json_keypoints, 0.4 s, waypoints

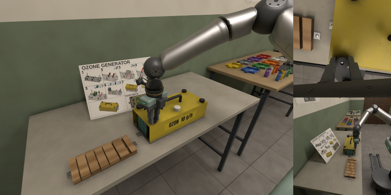R 534 194 120, 0 0 -100, 26 -97 0, 25. Base. Camera 129 468 511, 74 -44 -51, -52 -85 -1
{"arm": {"points": [534.5, 193.9, 239.5, 528.5, 215.8, 119.6, 540.0, 172.3, 119.5]}, "base": [0.0, 0.0, 0.000]}

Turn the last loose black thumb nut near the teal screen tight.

{"arm": {"points": [534.1, 194.1, 238.7, 540.0, 202.5, 118.7, 528.2, 186.4, 118.7]}, "base": [0.1, 0.3, 0.000]}
